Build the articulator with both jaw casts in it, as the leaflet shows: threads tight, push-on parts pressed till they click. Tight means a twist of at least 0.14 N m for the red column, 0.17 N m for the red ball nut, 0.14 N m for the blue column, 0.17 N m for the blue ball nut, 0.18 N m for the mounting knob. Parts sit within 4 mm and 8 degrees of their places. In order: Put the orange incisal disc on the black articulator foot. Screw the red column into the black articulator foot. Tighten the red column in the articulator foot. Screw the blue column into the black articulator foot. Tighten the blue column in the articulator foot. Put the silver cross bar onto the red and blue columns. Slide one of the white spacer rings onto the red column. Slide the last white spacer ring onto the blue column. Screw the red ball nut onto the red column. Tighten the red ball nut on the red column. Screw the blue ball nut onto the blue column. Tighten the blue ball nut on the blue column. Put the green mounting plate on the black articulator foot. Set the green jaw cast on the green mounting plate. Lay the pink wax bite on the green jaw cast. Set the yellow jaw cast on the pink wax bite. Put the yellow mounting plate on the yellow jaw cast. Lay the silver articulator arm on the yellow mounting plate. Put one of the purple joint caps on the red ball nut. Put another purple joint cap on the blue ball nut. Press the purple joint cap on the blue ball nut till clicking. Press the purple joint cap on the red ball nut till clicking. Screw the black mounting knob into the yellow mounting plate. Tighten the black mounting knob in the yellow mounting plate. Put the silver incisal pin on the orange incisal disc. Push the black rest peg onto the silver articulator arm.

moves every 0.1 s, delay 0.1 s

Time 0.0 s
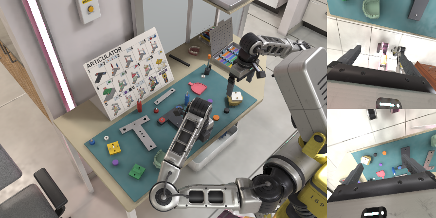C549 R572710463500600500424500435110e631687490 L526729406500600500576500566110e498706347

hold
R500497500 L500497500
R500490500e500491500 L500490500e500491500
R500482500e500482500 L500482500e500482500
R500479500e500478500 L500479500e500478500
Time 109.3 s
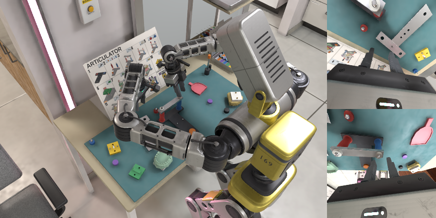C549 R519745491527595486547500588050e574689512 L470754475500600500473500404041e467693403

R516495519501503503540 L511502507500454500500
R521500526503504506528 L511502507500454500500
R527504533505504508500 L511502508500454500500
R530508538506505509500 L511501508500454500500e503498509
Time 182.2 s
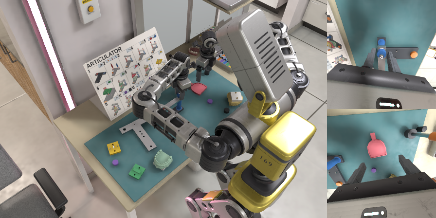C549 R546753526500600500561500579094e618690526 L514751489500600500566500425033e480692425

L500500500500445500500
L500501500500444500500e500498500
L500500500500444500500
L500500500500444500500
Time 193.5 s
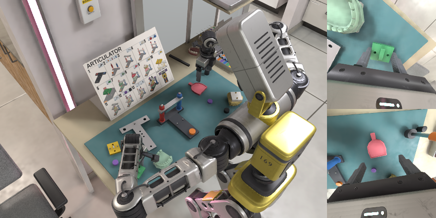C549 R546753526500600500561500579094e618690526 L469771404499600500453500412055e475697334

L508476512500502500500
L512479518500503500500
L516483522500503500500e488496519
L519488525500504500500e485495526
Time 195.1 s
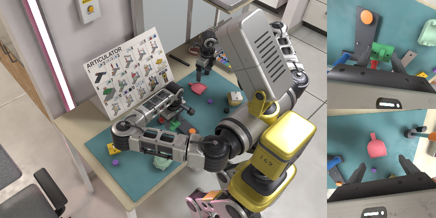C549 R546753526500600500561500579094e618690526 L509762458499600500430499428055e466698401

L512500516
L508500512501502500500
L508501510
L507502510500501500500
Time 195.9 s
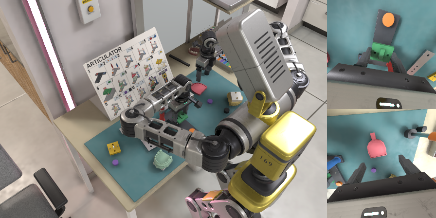C549 R546753526500600500561500579094e618690526 L515764467500600500427500432055e471700411

L500501500
hold
hold
L500500500499500500500
hold
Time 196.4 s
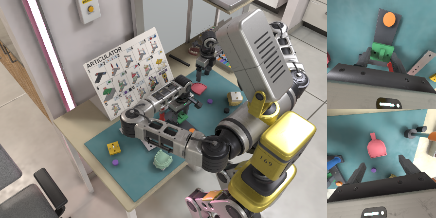C549 R546753526500600500561500579094e618690526 L515764467500600500427500432055e471700411

hold
hold
L500506500
L500513500
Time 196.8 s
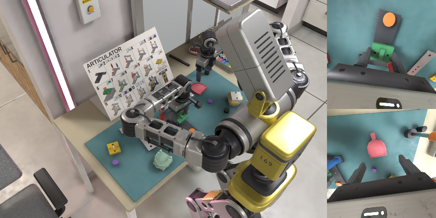C549 R546753526500600500561500579094e618690526 L515765467500600500427500432055e471701411

L500515500
L500514500501501500500
L501511500
L500508500500500500500
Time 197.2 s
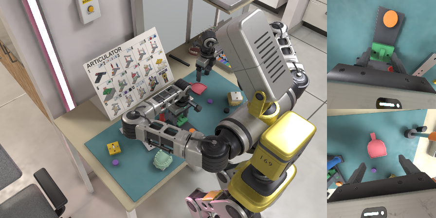C549 R546753526500600500561500579094e618690526 L515771467500600501426500433055e471704411

L500506500
L500504500
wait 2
L500501500
L500500500500500500511
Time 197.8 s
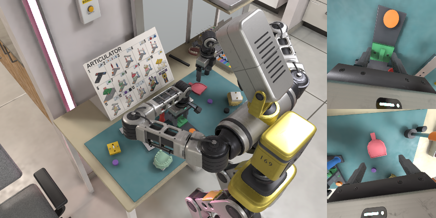C549 R546753526500600500561500579094e618690526 L515772467500600500426500432055e471705411

hold
hold
hold
L500499500
L500494500
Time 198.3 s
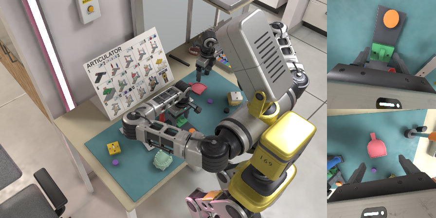C549 R546753526500600500561500579094e618690526 L515772467500600500426500432066e471705411

L500488500
L500485499
L499485498500498500524
L497488494500494500500
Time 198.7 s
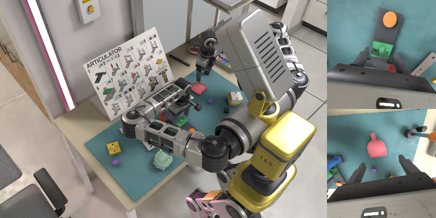C549 R546753526500600500561500579094e618690526 L515766467500600500427500432080e471702411

L496491490500490500500
L494494485500486500500
L492497482500482500500
L492498480500480500500e491496480
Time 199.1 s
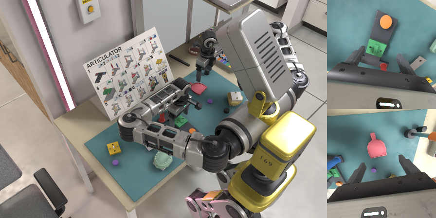C549 R546753526500600500561500579094e618690526 L513763461500600501443500418090e468701405

L492498479500480500500
L490498474499476500500
L488498469499470500500
L485498462500463500500
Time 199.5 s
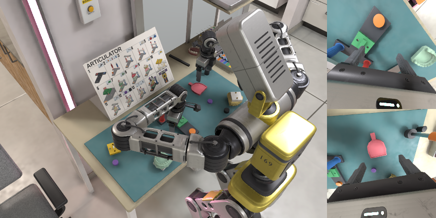C549 R546753526500600500561500579094e618690526 L508762447499600500484500401090e464700393

L483498457500458500500
L482498455500456499500
L482498455500457500500
L483499458499459500500
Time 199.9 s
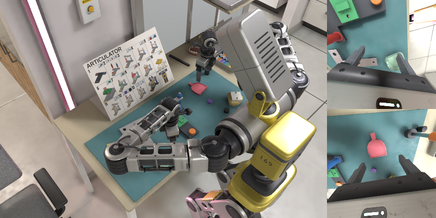C549 R546753526500600500561500579094e618690526 L501761430500600501540501408090e462700369

L485500462499463500500
L488500470500471500500
L492500478500479500500
L495500487499487500500
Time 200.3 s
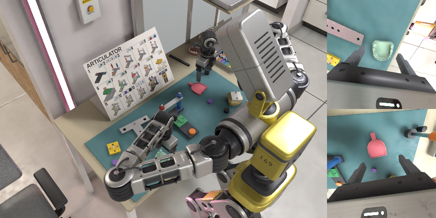C549 R546753526500600500561500579094e618690526 L496761416500600501577501436090e466699351

L497500493499494500500
L499500497500498500500
L500501500500499500500
hold
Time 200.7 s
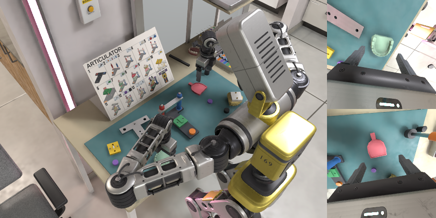C549 R546753526500600500561500579094e618690526 L495761415500600500580501441090e467699348

hold
hold
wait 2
L500509500
L500518501500499500500e498501503
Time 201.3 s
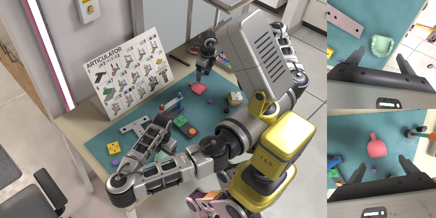C549 R546753526500600500561500579094e618690526 L495763415499600500580501441090e467699349

L500524501e498504504
L500524501
L500519499
L500510500
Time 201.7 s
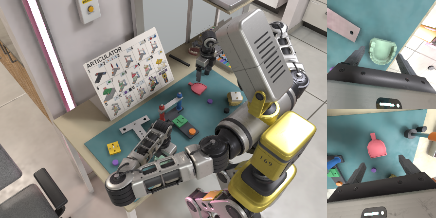C549 R546753526500600500561500579094e618690526 L495773415500600500581500441090e467702351

L500504500
hold
hold
L500500500500500500460
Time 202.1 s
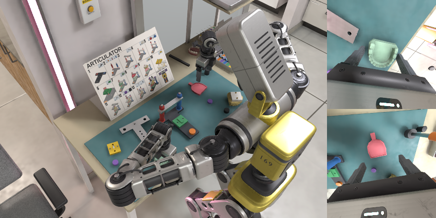C549 R546753526500600500561500579094e618690526 L495774415500600500581500441090e467702351

L500500500500500500460
L500500500500500500460
L500500500500500500490
L500500500500500500490
L500500500500500500490
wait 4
L500492501500499500500
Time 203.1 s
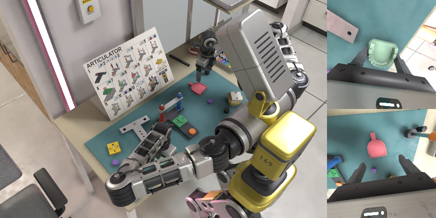C549 R546753526500600500561500579094e618690526 L495774415500600500581500441071e467702351

L501484503500498500500
L503481507500495500500
L505482512500491500500
L507485518500487500500
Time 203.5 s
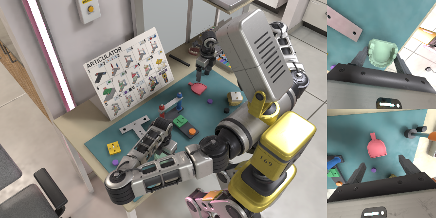C549 R546753526500600500561500579094e618690526 L497766419500600500587500450071e466700354

L509487523500483500500
L512485531500478500500
L514483537500473500500
L516481541501470500500e496494550
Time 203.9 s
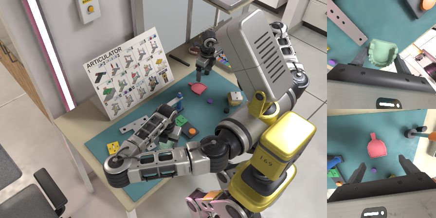C549 R546753526500600500561500579094e618690526 L501760431500600500598500478071e462701371

L517480543501468500500
L517479544500467499500
L516480544500467499500
L515482540501470500500
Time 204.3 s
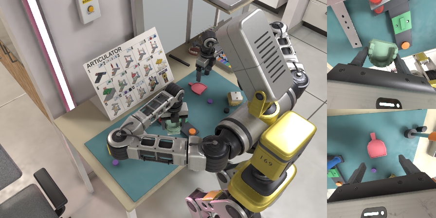C549 R546753526500600500561500579094e618690526 L508751450500600499596500527071e464698393

L514484535501474501500
L511487527501480500500
L507490519500486500500
L504493513500490500500
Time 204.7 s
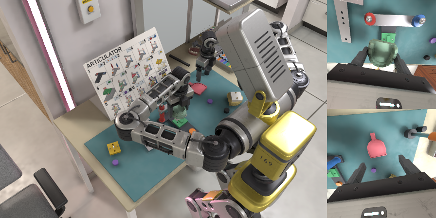C549 R546753526500600500561500579094e618690526 L513746462500600500583500555071e468695406

L504495511501492500500
L504497510501492500500
L504498509500493500500
L503501506500496500500
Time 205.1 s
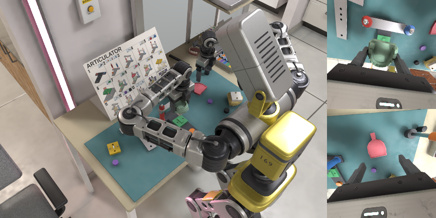C549 R546753526500600500561500579094e618690526 L515744467500600500576500565071e470695410

L501503503500498500500
hold
hold
L500500500
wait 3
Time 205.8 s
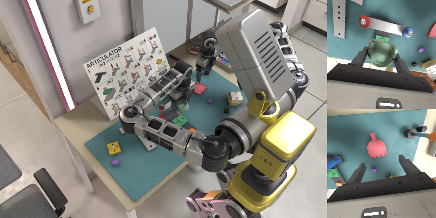C549 R546753526500600500561500579094e618690526 L515745468500600500575500566071e470695411

hold
L500508500500499500500e500500500
L500518501
L500528501
L501534501
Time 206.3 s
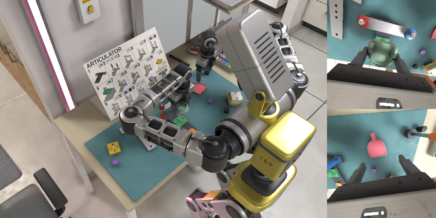C549 R546753526500600500561500579094e618690526 L515753468500600500574500567071e470698411

L500533500
L500528500
L500519500
L500512500500501500500
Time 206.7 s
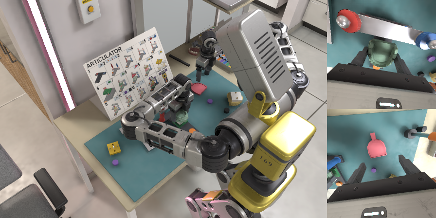C549 R546753526500600500561500579094e618690526 L515766468500600500574500567071e471705411

L500507500
L500505500
hold
L500501500
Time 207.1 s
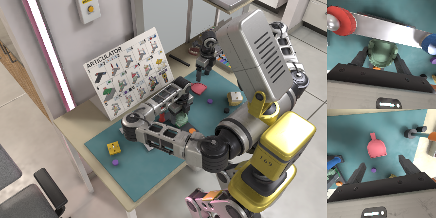C549 R546753526500600500561500579094e618690526 L515767468500600500575500566071e471706411

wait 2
R498507499
R495514499 L500500500500500500510
R492521499
R491525498 L500498500
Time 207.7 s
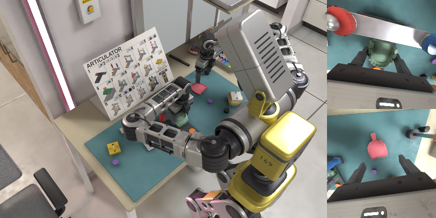C549 R545757526500600500561500579094e615693526 L515767468500600499575500566081e471706411

R491524498 L500490500
R493518498 L499480500501499500500
R496511499 L496472499501498500500
R498506500 L492469496500497500493e495482494
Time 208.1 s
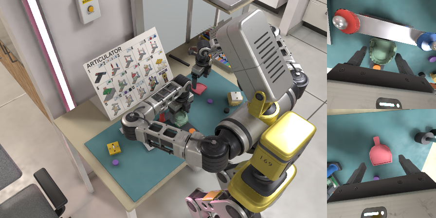C549 R541766525500600500561500579094e612696526 L515761468500600500574500567081e470702410

L486470493500493500500e493480489
L479474490499490500500e491484483
L473475487499487499500
R500500500 L469475485500485500500
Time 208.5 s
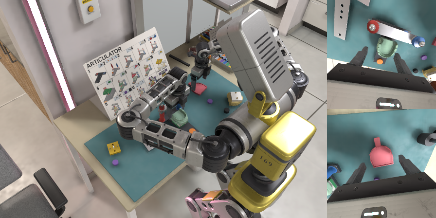C549 R541767525500600500561500579094e611697526 L507749464500600500566500575074e467695403

L467479484500484500500
L465484483500483500500
L462493482500482500500
L460503480499482500500
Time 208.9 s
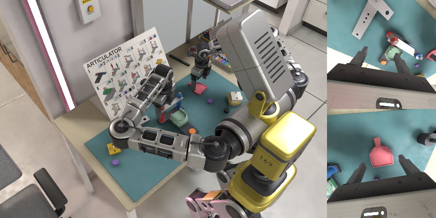C549 R541767525500600500561500579094e611697526 L492740457500600501545499589074e463693389

L459513481499481500500
L460519481500481500500
L460523480500481501500e499506471
L458526480500480501500e500505473
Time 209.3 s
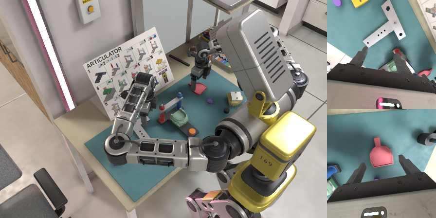C549 R541767525500600500561500579094e611697526 L475746448501600500518500598074e462696376

Re499497500 L457527480500480500500
L457527479500480500500
L457526479500480500500
L459526480500481500500
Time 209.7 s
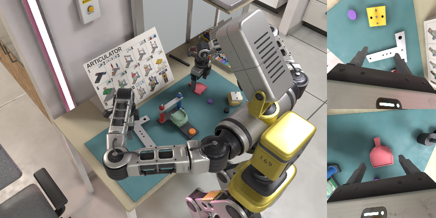C549 R541767525500600500561500579094e611696526 L456758439501600500487500599074e463699367

R500500500 L466521484500484501500
L474516488500487501500
L484510493500492501500
L491505496500496500500
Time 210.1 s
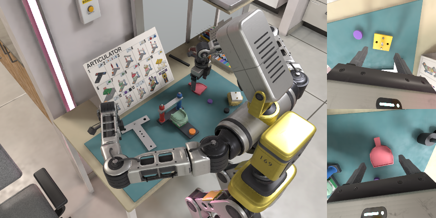C549 R541767525500600500561500579094e611696526 L442767432500600500464500593074e463701364

hold
hold
L500500500
hold
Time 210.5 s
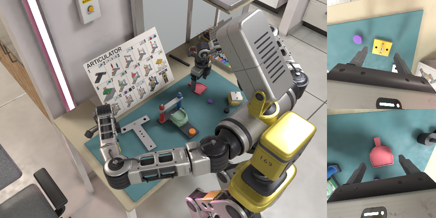C549 R541767525500600500561500579094e611696526 L441768432500600500463500593074e463702364

R500501500
R500507500
R500514500
R500517499
R500517499
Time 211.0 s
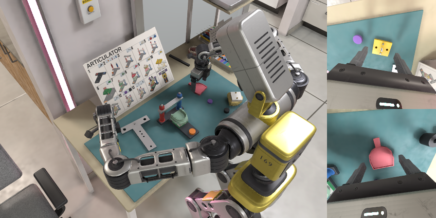C549 R541772524500600500561500579094e610698526 L441768432500600500463500593074e463702364

R500512500500501500500
R500507500
R500503500
hold
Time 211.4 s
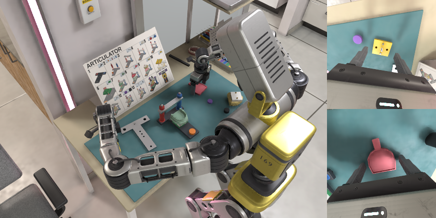C549 R541776524500600500561500579094e610700526 L441768432500600500463500593074e463702364

hold
R500500500500500500460
R500500500500500500460
R500500500500500500460
R500500500500500500490
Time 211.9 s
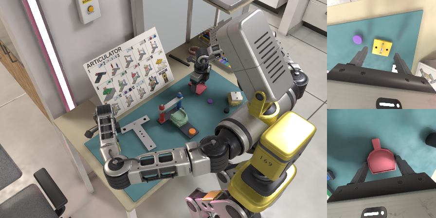C549 R541776524500600500561500579075e610700526 L441768432500600500463500593074e463702364

R500500500500500500490
R500500500500500500490
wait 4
R500491500500499500500
R499482499500497500500
R497477495500492500500
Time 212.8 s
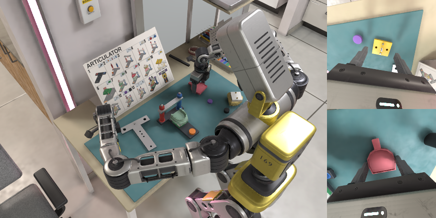C549 R541772524500600500560500580075e610698526 L441768432500600500463500593074e463702364

R496476491500487500500
R493474487500480500500
R491472482499474500500
R489467477499466500500
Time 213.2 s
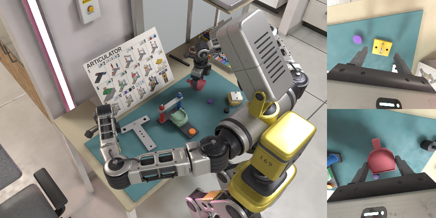C549 R537759517500600500528500596075e609694526 L441768432500600500463500593074e463702364

R487462474500460500500
R486460472500457500500e483479496
R486462471500457499500
R486472471500457500500
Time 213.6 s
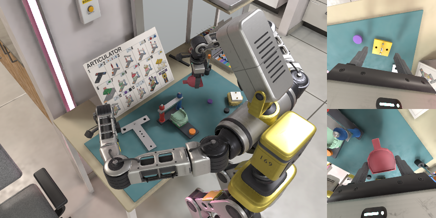C549 R532744507500600500472500596075e602685524 L441768432500600500463500593074e463701364

R486483472500457500500
R487491472499456500500
R486496472499456500500
R486500472500457500500
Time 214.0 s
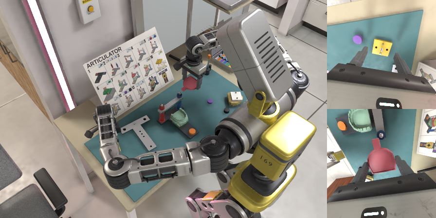C549 R526739494500600500419500558075e593684522 L441768432500600500463500593074e463701364

R486500472500457500500
R486500471500457500500
R486501471499457500500e478498489
R487502472499457500500e478499488
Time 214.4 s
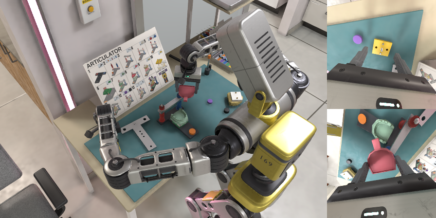C549 R520739481501600500400501497075e583684517 L441768432500600500463500593074e463702364

R487504473500458501500
R488508476500463501500
R491511480500469500500
R493514486500478500500
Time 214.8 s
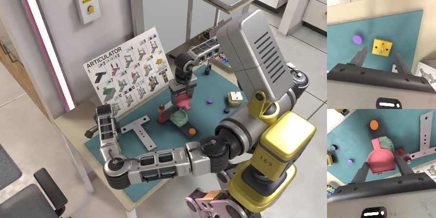C549 R515742471500600500417500444075e575687512 L441768432500600500463500593074e463702364

R496514491500486500500
R498512496500493500500
R499508499
R500504499
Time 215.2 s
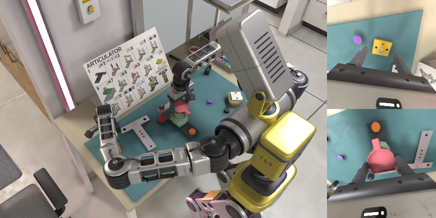C549 R514747469500600500425500433075e572689511 L441768432500600500463500593074e463702364

hold
R500500500
hold
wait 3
R500507500
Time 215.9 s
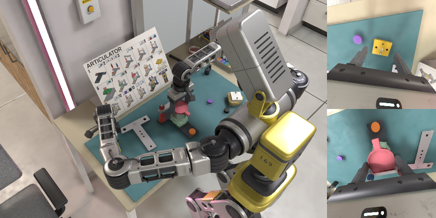C549 R514748468500600500425500434075e572690511 L441768432500600500463500593074e463702364

R500515500500499500500
R501522500
R501524500
R500519500
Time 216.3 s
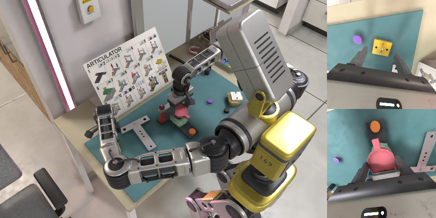C549 R514757468500600500426500433075e572694511 L441768432500600500463500593074e463702364

R500513500
R500508500
R500505500
hold
